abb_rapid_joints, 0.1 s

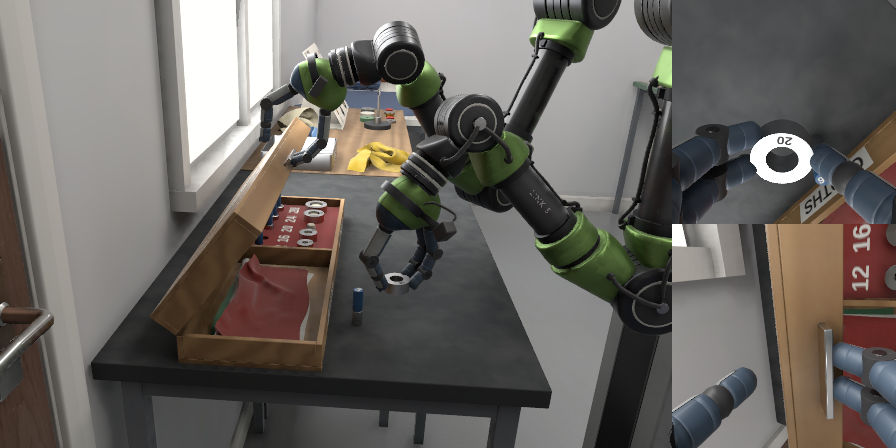R joints -37 22 118 -38 -75 -156, 601 34 232, 55 -1 -84, -84 1 -55, 45, tips 0 -26 146, 12 36 147, -12 36 147. L joints -2 -8 144 -15 -97 -152, 411 219 91, 7 -12 -99, 87 49 0, 29, tips 0 24 145, 12 -22 146, -12 -23 147. Torso joints 588. Base. Camera 471 975 464, 3 -93 -36, -100 -5 3
T_ROB_R: MoveAbsJ [-37.2,22.5,118.5,-37.5,-75.2,-156.4], vmax, fine, tool0;
T_ROB_R: g_MoveTo 44.7;
T_ROB_R: Set_thumb [0.0,-25.6,145.5];
T_ROB_R: Set_index [11.5,36.2,147.1];
T_ROB_R: Set_middle [-11.5,36.2,147.1];
T_ROB_L: MoveAbsJ [-2.3,-7.8,143.6,-14.5,-97.0,-152.1], vmax, fine, tool0;
T_ROB_L: g_MoveTo 29.4;
T_ROB_L: Set_thumb [0.0,24.0,145.1];
T_ROB_L: Set_index [11.5,-21.9,146.2];
T_ROB_L: Set_middle [-11.5,-23.1,146.6];
Set_torso [588.4];
Set_base [0.0,0.0,0.0];

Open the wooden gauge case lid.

T_ROB_R: MoveAbsJ [-36.8,23.0,118.1,-37.0,-75.5,-156.7], vmax, fine, tool0;
T_ROB_R: g_MoveTo 39.3;
T_ROB_R: Set_thumb [0.0,-20.6,145.5];
T_ROB_R: Set_index [11.5,35.2,146.2];
T_ROB_R: Set_middle [-11.5,35.3,147.1];
T_ROB_L: MoveAbsJ [-2.3,-7.7,143.6,-14.5,-97.1,-152.2], vmax, fine, tool0;
T_ROB_L: g_MoveTo 14.5;
T_ROB_L: Set_thumb [0.0,9.5,140.1];
T_ROB_L: Set_index [11.5,-9.1,142.2];
T_ROB_L: Set_middle [-11.5,-11.0,142.7];
